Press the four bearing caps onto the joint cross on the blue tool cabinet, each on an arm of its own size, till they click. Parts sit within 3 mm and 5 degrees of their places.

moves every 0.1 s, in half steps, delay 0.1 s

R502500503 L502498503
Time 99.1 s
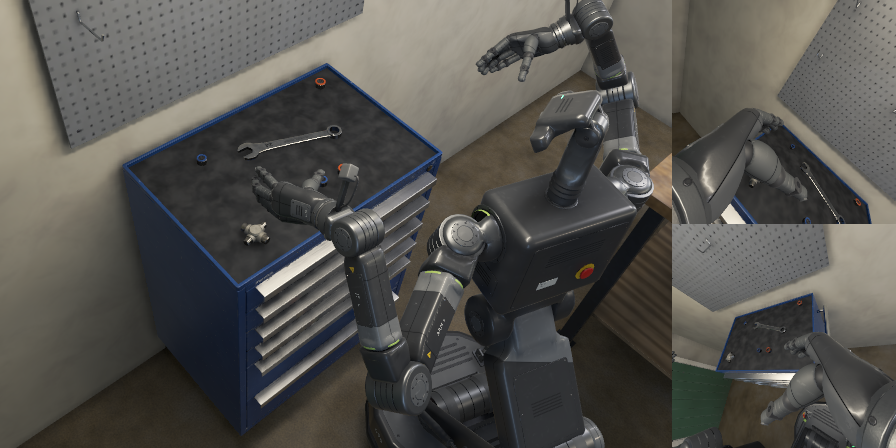C551 R617731559444548432441534573096t515488623i521606624m504606625r487607622l472604602e706762586 L501735472492536593600500508096t515512623i521394624m504394625r487393622l472396602e557779387

B500503502
B498510506
B496519511
B494529517
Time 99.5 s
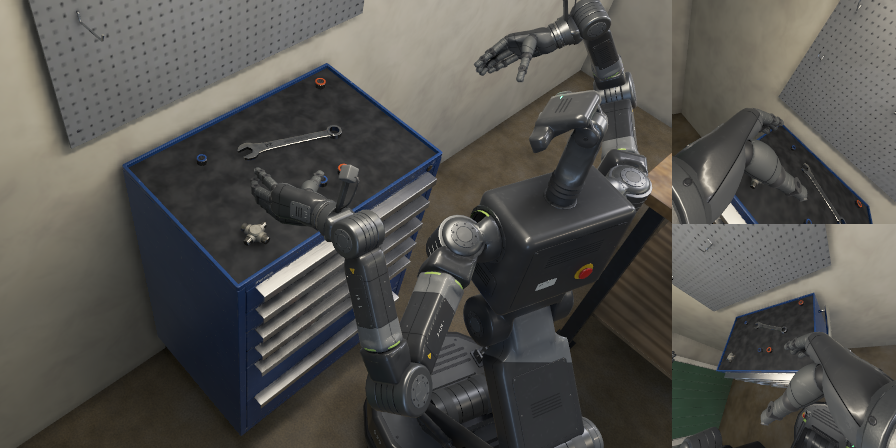C551 R616731558444548432440533573096t515488623i521606624m504606625r487607622l472604602e704762586 L501735470491536593600500509096t515512623i521394624m504394625r487393622l472396602e556779385

B493537522
B491545527
B489550530
B488554533
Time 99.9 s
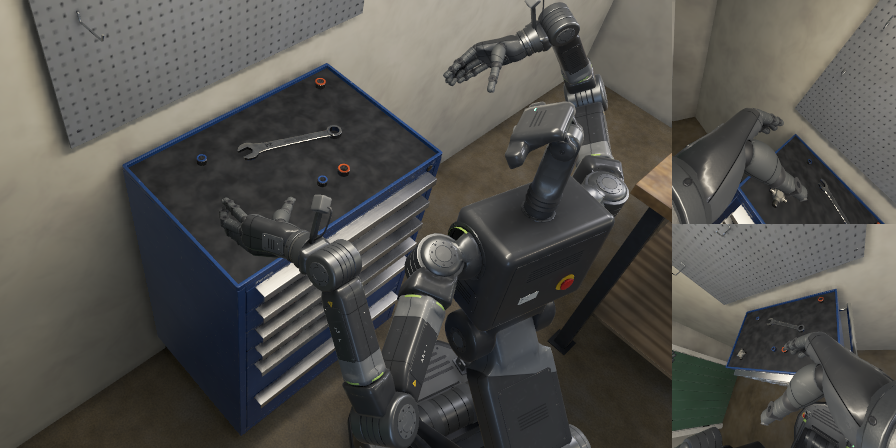C551 R594731545450548428435533568096t515488623i521606624m504606625r487607622l472604602e684762580 L486735448484536592599500517096t515512623i521394624m504394625r487393622l472396602e549779370

B487558535
B487559536
B487559536
B488558535
